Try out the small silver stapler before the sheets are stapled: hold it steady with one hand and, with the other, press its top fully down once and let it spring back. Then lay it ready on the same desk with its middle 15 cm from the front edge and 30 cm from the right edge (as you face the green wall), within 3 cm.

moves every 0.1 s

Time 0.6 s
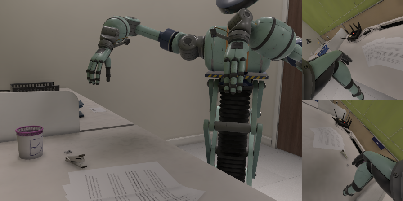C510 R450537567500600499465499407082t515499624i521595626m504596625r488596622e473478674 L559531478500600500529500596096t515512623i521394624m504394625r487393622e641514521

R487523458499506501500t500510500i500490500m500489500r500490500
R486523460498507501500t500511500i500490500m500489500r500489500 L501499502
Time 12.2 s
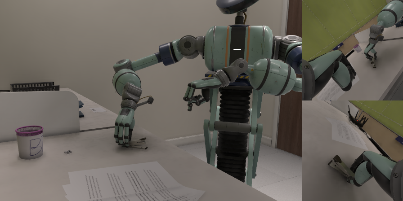C510 R476596540498600495473494404014t516530625i521559626m505559626r488553622e467533648 L536557521466594495593534513000t521456580i517453624m506456574r490460566e655537526

hold
L500500501
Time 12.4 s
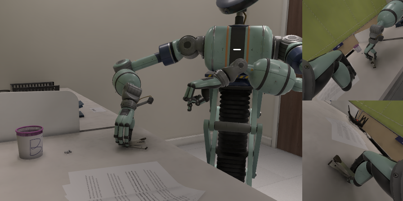C510 R476596540498600495473494404014t516530625i521559626m505559626r488553622e467533648 L535557521466594495593534513000t521456580i517453624m506456574r490460566e655537526

R500501502500501500500
hold
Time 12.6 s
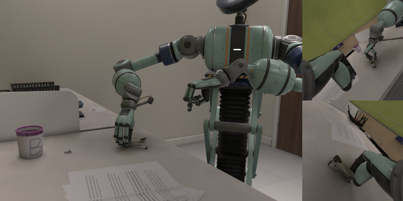C510 R476596540498600495472494404014t516530625i521559626m505559626r488553622e467533648 L535557521466594495593534513000t521456580i517453624m506456574r490460566e655537526

L499500501
hold
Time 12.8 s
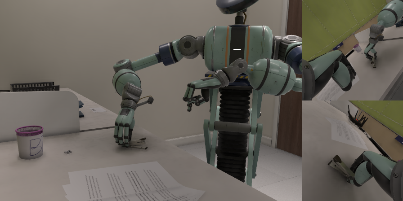C510 R476596540498600495472494404014t516530625i521559626m505559626r488553622e467534648 L535557521466594495593534513000t521456580i517453624m506456574r490460566e655537526

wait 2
Rt500506499i500496499m500497499
R500500502t500499500i500499500m500499500
Ri500501500m500501500r500501500
R500499502
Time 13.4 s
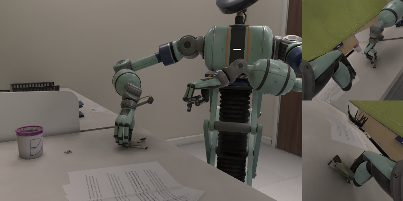C510 R476596540498600495472495404016t516529625i522560626m505560626r488553622e467533648 L535557521466594495593534513000t521456580i517453624m506456574r490460566e654537526

R501498502t500499500i500501500m500501500r500502500
R501496502i500501500m500502500r500502500
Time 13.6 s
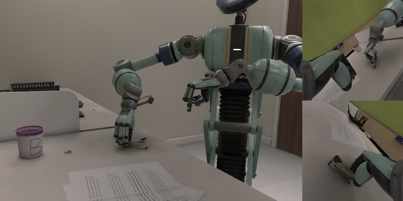C510 R477595540499600495472495404018t516528625i522561626m505561626r488554622e467533648 L535557521466594495593534513000t521456580i517453624m506456574r490460566e654537526

R500488502t500495500i500505500m500505500r500506500
R500478502t500493500i500509500m500509500r500511500
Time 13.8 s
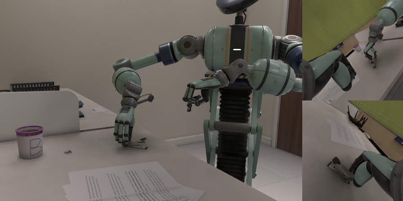C510 R477592540498600495472495404023t516526625i522564626m504564626r488558622e466532648 L535557521466594495593534513000t521456580i517453624m506456574r490460566e654537526

R499465505t499491500i500511500m500511500r500515500 L501499502
R498454509t499491500i500511500m500511500r500517500
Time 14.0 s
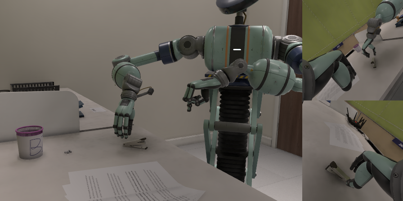C510 R476584541498600495472494404036t515520625i522571626m504571626r488568622e465528649 L535557521466594495593534513000t521456580i517453624m506456574r490460566e655537526

R497450514t499490500i499511500m500511500r500511500
R497451519t500491499i499509499m500509499r500511500
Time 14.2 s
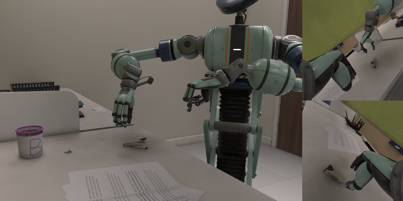C510 R476573543498600495472494404049t515514625i521578626m504578626r488576622e463519651 L535557521466594495593534513000t521456580i517453624m506456574r490460566e655537526

R496460520t500495499r500508500
R496471518t500499500
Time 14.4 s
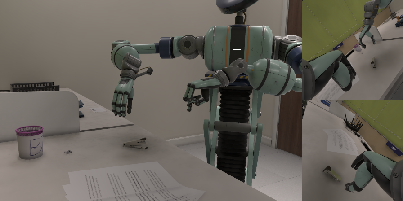C510 R475565547498600495472494404056t515511624i521581625m504581625r487582622e463508655 L535557521466594495593534513000t521456580i517453624m506456574r490460566e655537526

R498485511
R499495505
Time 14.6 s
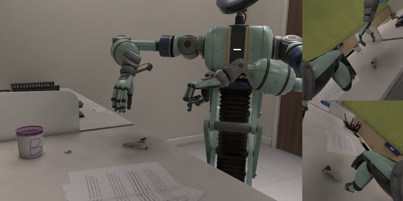C510 R475562549498600495472494404055t515511624i521582625m504582625r487583622e463502657 L535557521466594495593534513000t521456580i517453624m506456574r490460566e655537526

hold
hold
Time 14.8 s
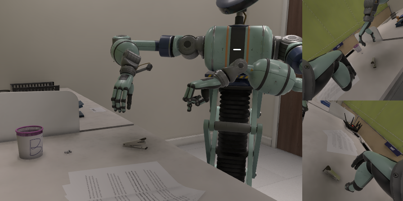C510 R475562549499600495472495404055t515512625i521582625m504582625r487583622e463502657 L535557521466594495593534513000t521456580i517453624m506456574r490460566e655537526

hold
hold
R499500504
